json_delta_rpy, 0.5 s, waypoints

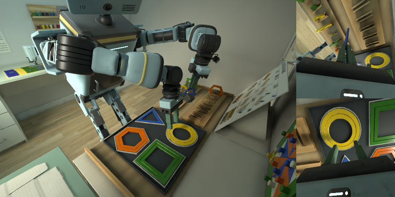R 578 -51 862, 20 -5 -98, 8 -99 7, 48. L 549 167 954, -20 7 -98, 74 -65 -19, 5. Base. Camera 790 -460 1253, -56 65 -51, 76 65 -1

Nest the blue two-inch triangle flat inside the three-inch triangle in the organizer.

{"right": {"position": {"x": -85.7, "y": -5.4, "z": 37.6}, "rotation": {"roll": -8.6, "pitch": -23.0, "yaw": 11.4}}, "left": {"position": {"x": -17.3, "y": -58.7, "z": 19.1}, "rotation": {"roll": 7.0, "pitch": 3.8, "yaw": 32.9}, "grip": 0.00}}
